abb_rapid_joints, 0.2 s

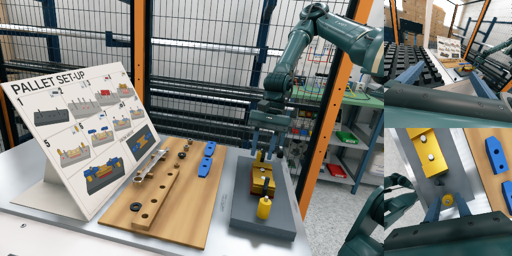R joints 37 116 -75 137 -95 33 -17, 250 -381 60, 25 21 -95, 64 -76 0, 36. L joints 18 35 22 103 -66 89 -47, 439 278 287, 31 -95 -7, -95 -31 3, 110. Torso joints 475. Base. Camera 751 78 376, -46 -81 -37, -88 46 8
T_ROB_R: MoveAbsJ [36.9,115.5,-74.9,136.9,-95.2,33.2,-16.5], vmax, fine, tool0;
T_ROB_R: g_MoveTo 35.9;
T_ROB_L: MoveAbsJ [17.8,34.6,22.2,103.3,-65.7,88.8,-47.3], vmax, fine, tool0;
T_ROB_L: g_MoveTo 110.0;
Set_torso [474.9];
Set_base [0.0,0.0,0.0];

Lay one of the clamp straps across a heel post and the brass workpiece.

T_ROB_R: MoveAbsJ [38.7,119.2,-71.4,138.3,-87.8,36.3,-20.8], vmax, fine, tool0;
